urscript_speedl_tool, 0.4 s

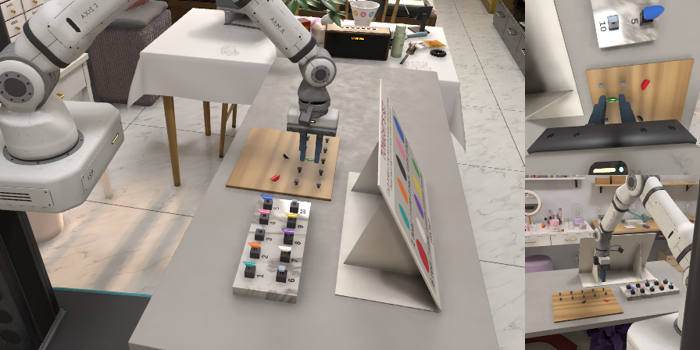R 122 609 955, 0 100 1, -98 0 22, 23. Base. Camera 699, 1 57 82, 100 -1 0

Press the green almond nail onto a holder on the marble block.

speedl(in_tool([0.245, 0.027, 0.004, 0.00, 0.02, -0.02]), a=5)
rq_move(225)
set_base([0.000, 0.000, 0.000])
